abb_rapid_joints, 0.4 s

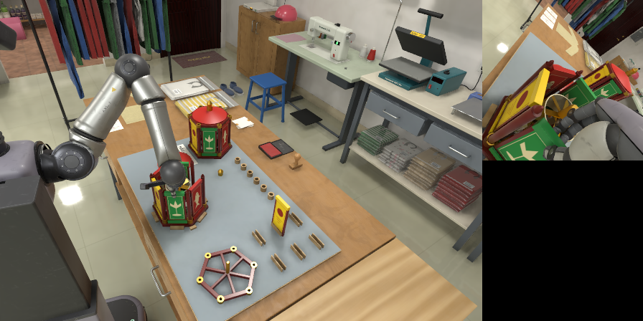R joints 150 34 -101 138 -95 74 14, 92 -406 172, 0 2 -100, 98 -19 0, 7, tips 12 27 105, 19 48 105, 4 46 105, -8 36 47. Torso joints 833. Base. Camera -678 -357 931, 73 -27 -63, -31 -95 5
MoveAbsJ [149.7,34.5,-101.1,138.4,-95.0,73.7,14.4], vmax, fine, tool0;
g_MoveTo 7.4;
Set_thumb [11.6,27.3,104.7];
Set_index [19.2,48.2,105.2];
Set_middle [4.2,46.5,104.9];
Set_ring [-8.3,35.9,47.1];
Set_torso [832.6];
Set_base [0.0,0.0,0.0];

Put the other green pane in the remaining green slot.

MoveAbsJ [149.8,34.6,-101.1,138.4,-94.9,73.7,14.3], vmax, fine, tool0;
g_MoveTo 14.5;
Set_thumb [11.7,22.9,104.9];
Set_index [19.3,52.6,105.0];
Set_middle [4.1,51.0,105.0];
Set_ring [-8.2,36.0,47.0];
Set_base [-0.1,-0.1,0.0];
